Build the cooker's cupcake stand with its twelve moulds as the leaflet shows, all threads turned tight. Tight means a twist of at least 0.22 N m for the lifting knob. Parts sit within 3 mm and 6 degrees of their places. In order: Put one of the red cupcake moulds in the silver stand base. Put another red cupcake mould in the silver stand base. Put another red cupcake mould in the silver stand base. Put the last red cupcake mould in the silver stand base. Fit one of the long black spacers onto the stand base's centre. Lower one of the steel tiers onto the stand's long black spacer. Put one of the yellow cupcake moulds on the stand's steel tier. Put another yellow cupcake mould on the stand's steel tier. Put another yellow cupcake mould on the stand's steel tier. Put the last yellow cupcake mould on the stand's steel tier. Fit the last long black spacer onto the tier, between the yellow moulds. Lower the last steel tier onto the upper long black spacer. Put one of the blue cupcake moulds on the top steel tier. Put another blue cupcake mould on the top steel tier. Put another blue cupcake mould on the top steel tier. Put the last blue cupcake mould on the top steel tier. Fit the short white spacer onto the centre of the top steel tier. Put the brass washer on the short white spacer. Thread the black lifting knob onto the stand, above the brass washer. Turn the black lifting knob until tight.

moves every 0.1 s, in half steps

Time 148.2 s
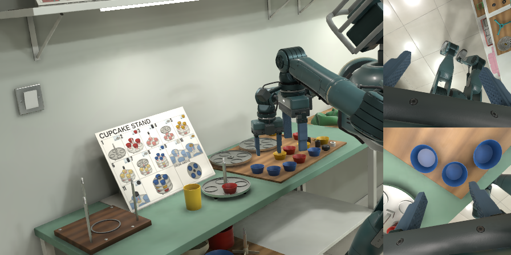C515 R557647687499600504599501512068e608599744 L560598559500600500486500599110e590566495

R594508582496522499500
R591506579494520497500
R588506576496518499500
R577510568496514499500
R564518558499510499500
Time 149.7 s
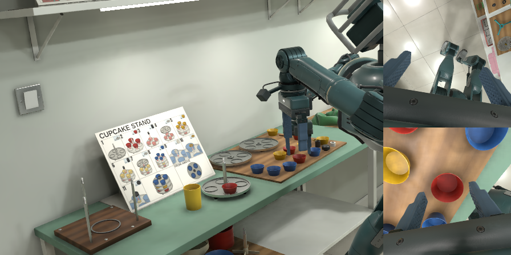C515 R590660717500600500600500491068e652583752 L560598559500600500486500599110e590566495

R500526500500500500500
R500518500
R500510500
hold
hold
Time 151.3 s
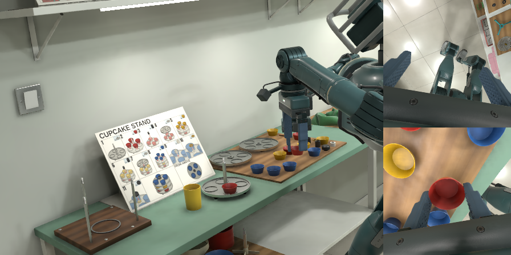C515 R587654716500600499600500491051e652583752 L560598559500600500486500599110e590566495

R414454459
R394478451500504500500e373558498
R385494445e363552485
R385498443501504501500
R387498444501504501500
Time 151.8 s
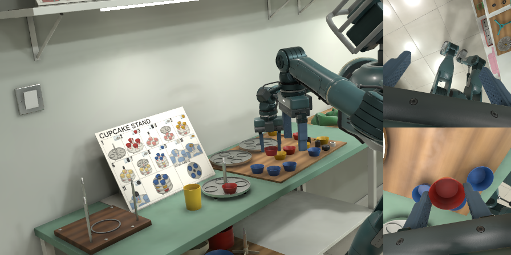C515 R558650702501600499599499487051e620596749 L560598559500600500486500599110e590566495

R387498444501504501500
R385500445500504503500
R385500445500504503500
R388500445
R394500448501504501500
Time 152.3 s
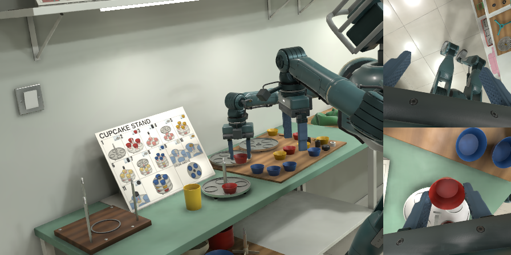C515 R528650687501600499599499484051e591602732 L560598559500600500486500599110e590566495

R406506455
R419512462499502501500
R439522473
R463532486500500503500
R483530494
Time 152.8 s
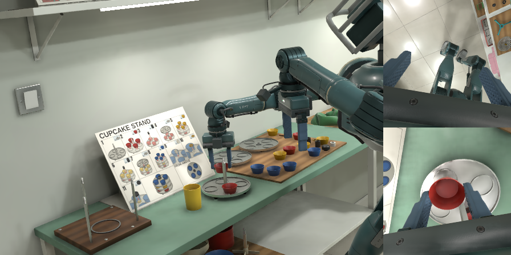C515 R512655679501600500598499483051e577602716 L560598559500600500486500599110e590566495

R494516500
hold
hold
hold
hold
R500514500
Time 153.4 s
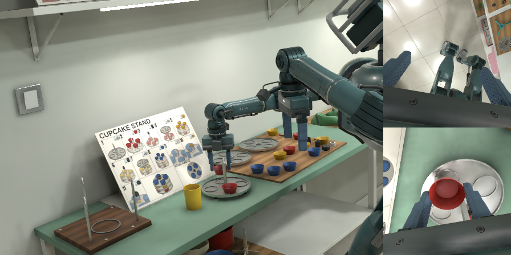C515 R511656679500600500599500483051e577603716 L560598559500600500486500599110e590566495

R500528500
R500532497
R499528499
R500520500
R500514500
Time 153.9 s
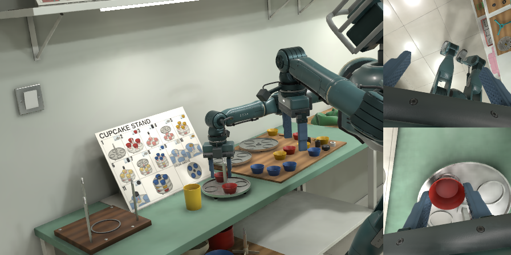C515 R511663679500600500599500483051e577606715 L560598559500600500486500599110e590566495

R500508500
hold
hold
hold
R500500500500500500512
hold
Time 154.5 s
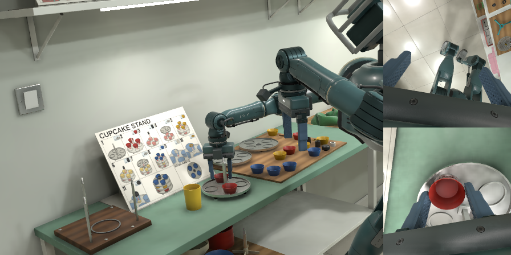C515 R511664679500600500599500483059e577606715 L560598559500600500486500599110e590566495

hold
hold
R500482500
R501448501
R514424514500502500500
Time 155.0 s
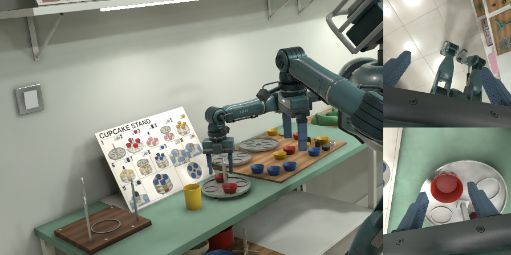C515 R511657679500600500598500483063e577604716 L560598559500600500486500599110e590566495

R538418535500504500500
R563438559500504500500
R582468576500506500500
R594494584500508497505
R594504587500508497500
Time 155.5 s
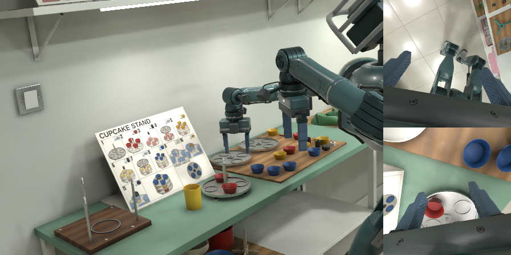C515 R528646695499600500598501478067e592600734 L560598559500600500486500599110e590566495

R594506587499508499500
R597508587499508499500
R597508587500508497500
R594506587501508499500
R592506586500508500500
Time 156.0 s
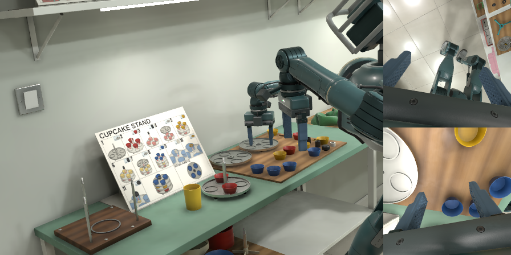C515 R556648720500600500595500470068e622595750 L560598559500600500486500599110e590566495

R595506586499508499500
R592506583499508499500
R587506580501506499500
R577510570501504499500
R565516559499504499500
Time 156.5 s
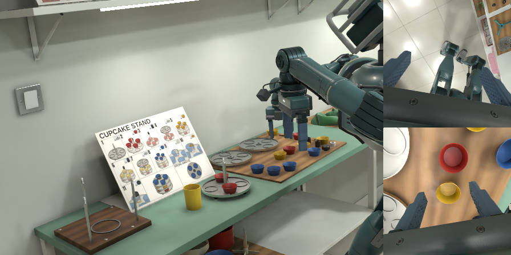C515 R579650741500600500594500465068e651583752 L560598559500600500486500599110e590566495

R548526545
R528532528
R514528511
R504514504
hold
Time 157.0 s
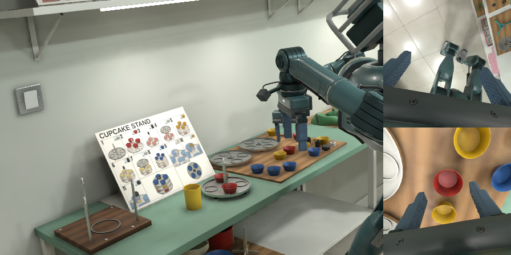C515 R585655747500600499593500464068e657580751 L560598559500600500486500599110e590566495

hold
R501516499
R501534499
R501538499501500501500
R500534500
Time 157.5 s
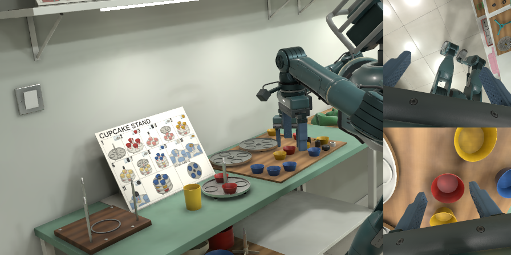C515 R585662746500600500593500464068e655580751 L560598559500600500486500599110e590566495

R500526500
R500518500
R500510500
hold
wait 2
R501500499500500500479
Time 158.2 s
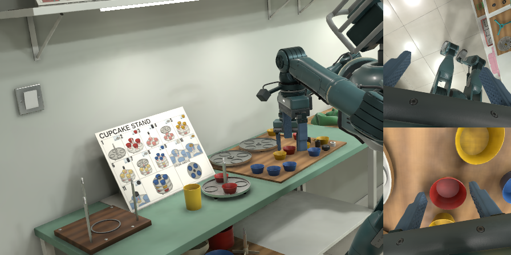C515 R585665746500600500593500464068e654581751 L560598559500600500486500599110e590566495

hold
hold
hold
hold
hold
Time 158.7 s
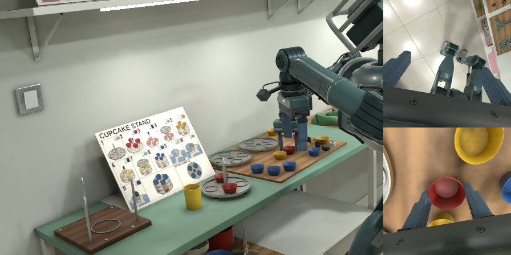C515 R585665746500600500593500464053e654581751 L560598559500600500486500599110e590566495

R499480501500500500493
R500450500
R491424486
R474414463500502500500
R454432438501506499500
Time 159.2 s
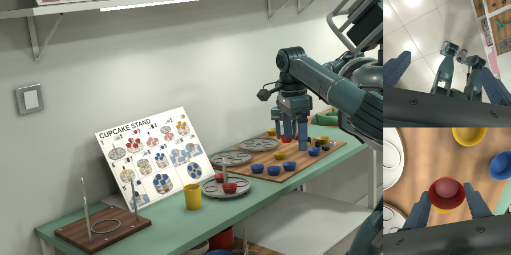C515 R581649741499600500593501463053e656580751 L560598559500600500486500599110e590566495

R436464417501508499500
R426490404499508499500
R425502400500508500500e391550502
R426506399500508500500
R426504399501506501500
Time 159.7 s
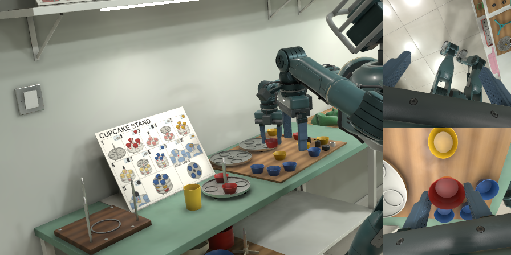C515 R562647715501600500590500456053e631592752 L560598559500600500486500599110e590566495

R426506399500508500500
R425506400499508501500
R426508399499508501500
R426506399501508501500e395522441
R427506403501508501500e402516434
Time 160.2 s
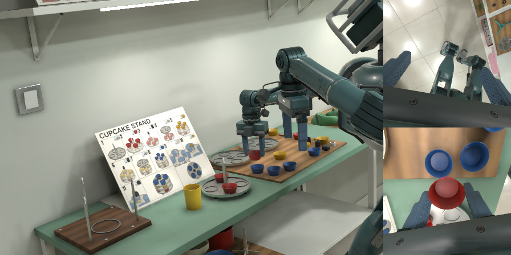C515 R544649690501600500587500450053e600602739 L560598559500600500486500599110e590566495

R432506407499506501500e412510430
R439510417499504501500
R449516432
R463526449500502500500
R477534469
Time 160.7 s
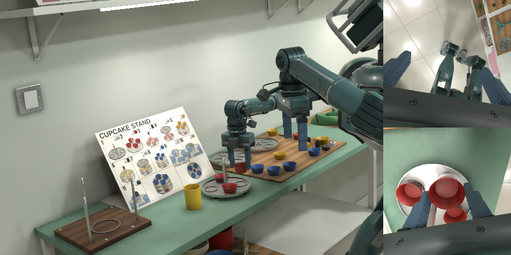C515 R528653669501600500584499446053e582604722 L560598559500600500486500599110e590566495

R490528487
R497514497
hold
hold
hold
R500514500
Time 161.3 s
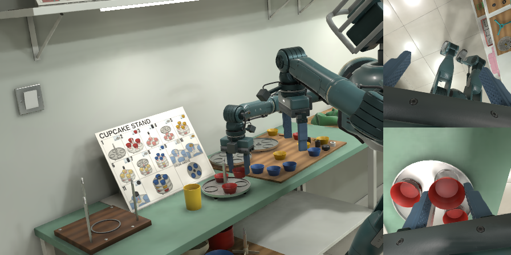C515 R528656668501600500584500446053e581606720 L560598559500600500486500599110e590566495

R501528499
R501532499
R500526497
R499520499
R500514500
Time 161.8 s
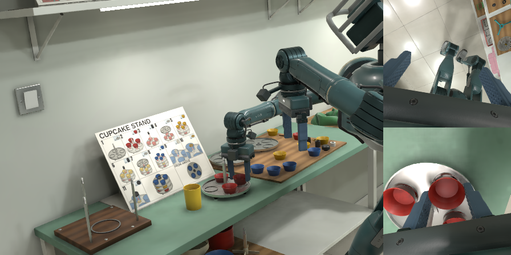C515 R528663668501600500584500446053e581609720 L560598559500600500486500599110e590566495

R501508501
hold
hold
hold
R500502500500500500511
hold
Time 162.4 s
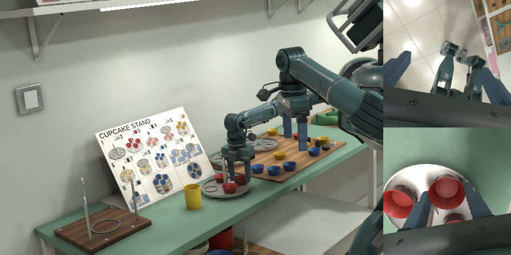C515 R528664668500600500584500446053e582609720 L560598559500600500486500599110e590566495

hold
hold
R500492500
R500464500
R503432506
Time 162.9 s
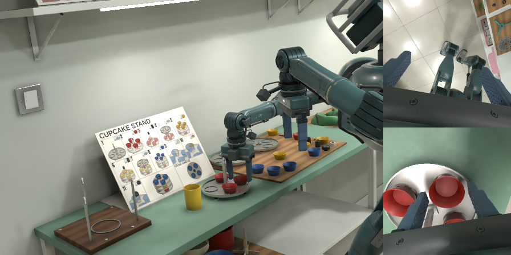C515 R528663668501600500584500446064e581608720 L560598559500600500486500599110e590566495

R519418532500502500500
R538424563500506500500
R556452592500510500500
R566482607500512500504
R568500613500514500500
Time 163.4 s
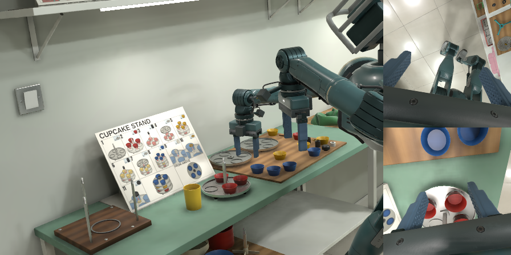C515 R538646686499600500581500441067e594601736 L560598559500600500486500599110e590566495

R568504613500514497500
R568504613500514497500
R568506610500514500500
R567504611500516500500
R568504613500516500500
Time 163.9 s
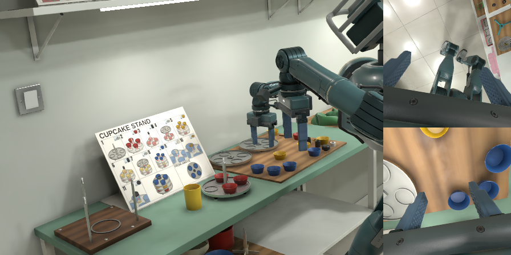C515 R557647716499600500572500431068e624595750 L560598559500600500486500599110e590566495

R567504611500514500500
R567504611500514497500
R567504611500514497500
R567504611500514500500
R567504611500514500500
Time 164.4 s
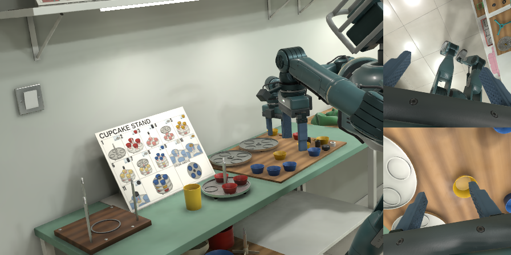C515 R575648747500600500562500422068e649584752 L560598559500600500486500599110e590566495

R567504611500514500500
R567504611500514500500e548476488
R567504611500514500500e538486490
R564504609500512500500e528492491
R560504602500510500500
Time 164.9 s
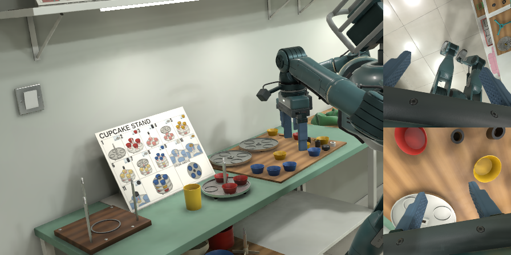C515 R591649774500600499553500415068e661578749 L560598559500600500486500599110e590566495

R553510586500508500500
R543518571
R527530547
R514534525
R506522511
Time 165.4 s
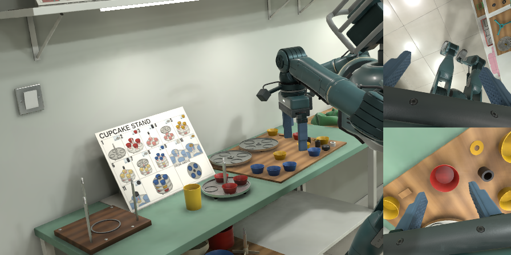C515 R603654793500600499549499413068e660578750 L560598559500600500486500599110e590566495

hold
hold
hold
R501518501501502499500
R503534503
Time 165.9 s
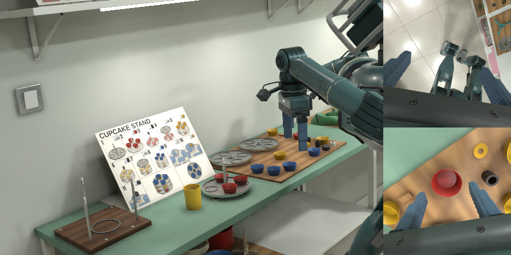C515 R603658794500600500548500412068e660579750 L560598559500600500486500599110e590566495

R503538503
R501532501
R501526501
R500518500
R500510500
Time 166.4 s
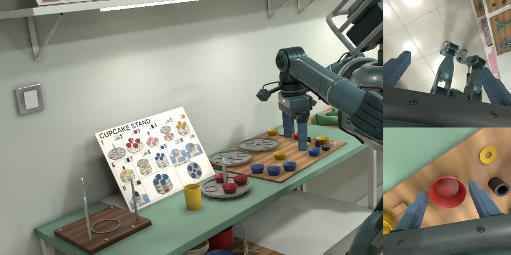C515 R604665794500600500548500412068e657580750 L560598559500600500486500599110e590566495

hold
hold
hold
R500500500500500500480
hold
hold
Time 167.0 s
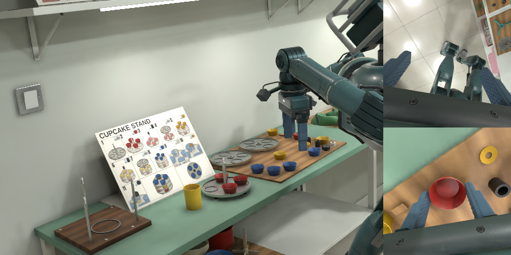C515 R604665794500600500548500412053e657580751 L560598559500600500486500599110e590566495

hold
hold
hold
R500480500500500500493
R500446500
R487420485
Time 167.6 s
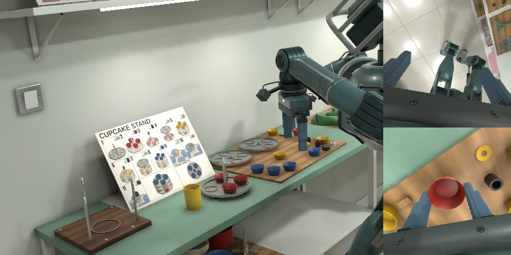C515 R604658794500600500548500412053e659579750 L560598559500600500486500599110e590566495

R464412459500502500500
R440428435500504500500
R425458417500506500500
R415486404500506500500
R410496403500506500500
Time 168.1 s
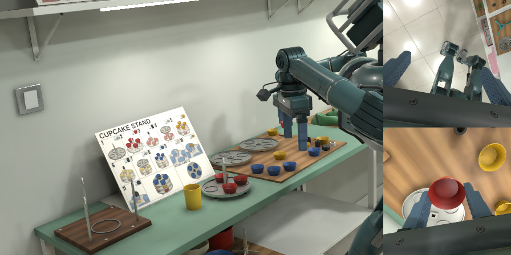C515 R585645774500600501544501410053e657579750 L560598559500600500486500599110e590566495

R409498401500506500500
R409500401500506500500
R412500401500508500500
R412498401500508500500e412540503
R410498403500506500500
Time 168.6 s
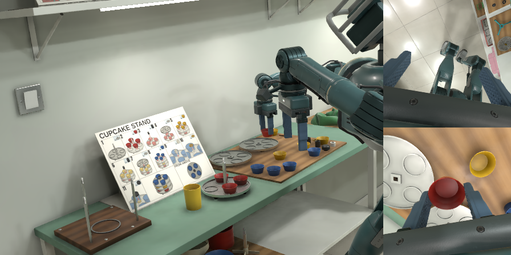C515 R561645747500600501539500408053e638589752 L560598559500600500486500599110e590566495

R410498403500506500500
R412500401500508500500
R410498403500506500500
R410498403499506501500
R410500403500506503500
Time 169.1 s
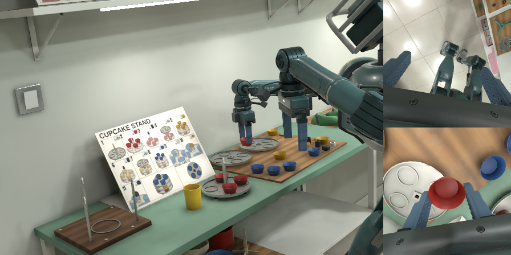C515 R537644720500600500533500405053e610598745 L560598559500600500486500599110e590566495

R410500400501506501500e395508441
R410498400500506500500
R410498403500508500500
R410498403500508503500
R413498400500506503500
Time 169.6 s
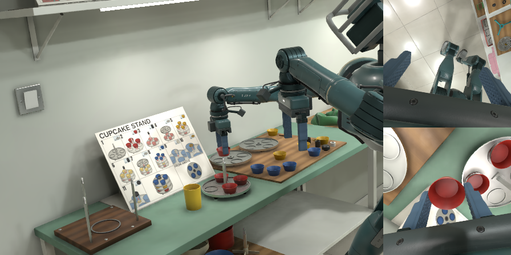C515 R513644694500600500526500404053e583599726 L560598559500600500486500599110e590566495

R416498397500506503500
R429500393500506503500
R453502389501506501500
R480518401500504500500
R497542429
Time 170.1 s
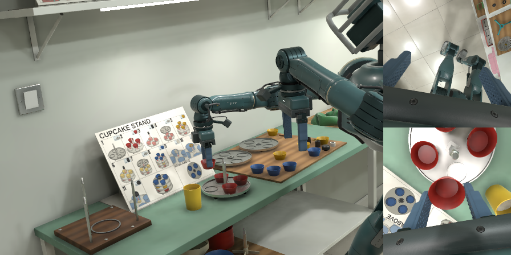C515 R500646666500600501522500402053e567597699 L560598559500600500486500599110e590566495

R503558460
R503556483
R501538493
hold
R500502500
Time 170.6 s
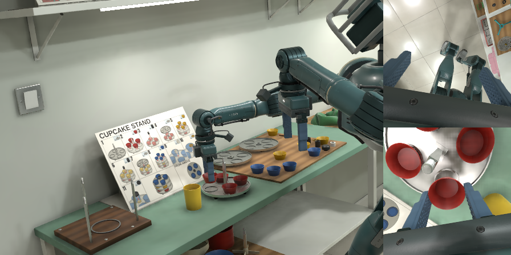C515 R500656662500600500522500402053e567602696 L560598559500600500486500599110e590566495

hold
hold
R499514501
R499528501
R500532500
R500526500
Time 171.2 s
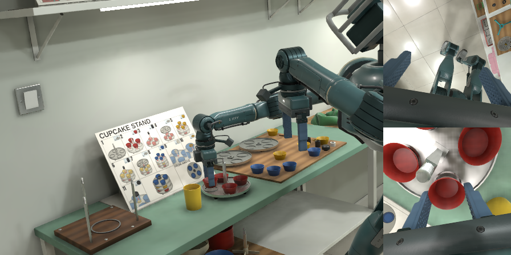C515 R500662662500600500522500402053e568604695 L560598559500600500486500599110e590566495

R500520500
R500514500
R500508500
hold
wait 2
R500500500500502500511
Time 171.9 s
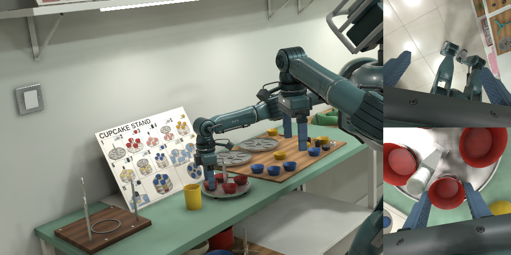C515 R500664662500600500522500402053e568606695 L560598559500600500486500599110e590566495

hold
R500500500500500500500
hold
R500480500
R501446501
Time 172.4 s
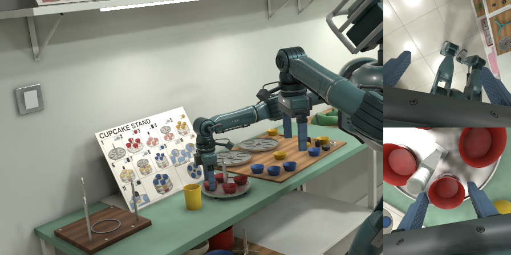C515 R500663662500600500521500402064e568605695 L560598559500600500486500599110e590566495

R507410507500498500500
R518388515500496500500
R537388531500492500500
R561406552500488500500
R581432569501486499472e549472602
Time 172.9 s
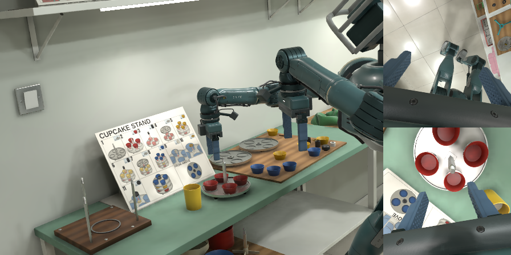C515 R506639667499600500526500403064e571595708 L560598559500600500486500599110e590566495

R595458580501486499500e567474611
R602482584500486497500e583472613
R605500584500486497500e594484604
R605512584500486497500e602500593
R602518584499484499500e606502580
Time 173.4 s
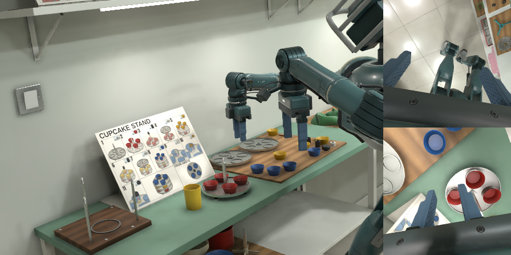C515 R534631691499600501539501408036e593590736 L560598559500600500486500599110e590566495

R604524586497484497500
R604524586500486497500
R602524584500486497500
R602524584500484497500
R602522584499484499500
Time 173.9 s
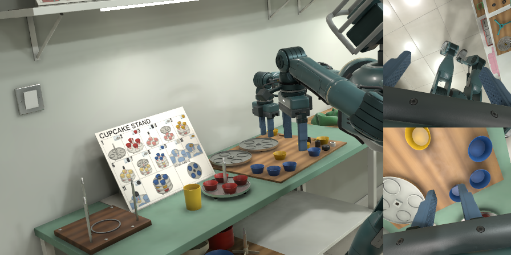C515 R562637714500600500552501414036e627589751 L560598559500600500486500599110e590567495

R604522583499486499500
R602522582499486499500
R599522582499486499500
R601522583500486500500
R601522583500484500500
